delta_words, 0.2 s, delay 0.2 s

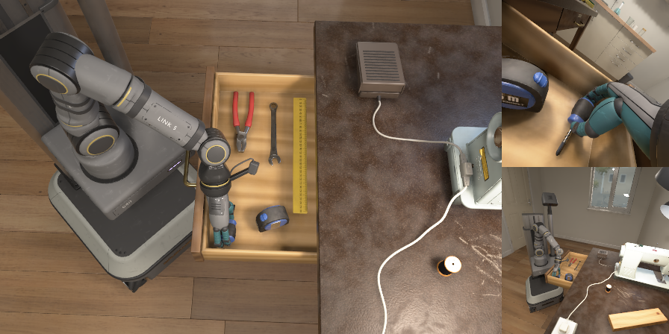R -47 1062 296, 18 98 -3, -16 0 -99, 47, tips 13 18 104, 18 78 106, 3 78 105. Camera 1087, 0 92 38, 100 0 0

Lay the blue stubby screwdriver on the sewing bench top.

R left 3 up 29 tipnear 1 ccw 2 close 15t501512497i500492500m500495500
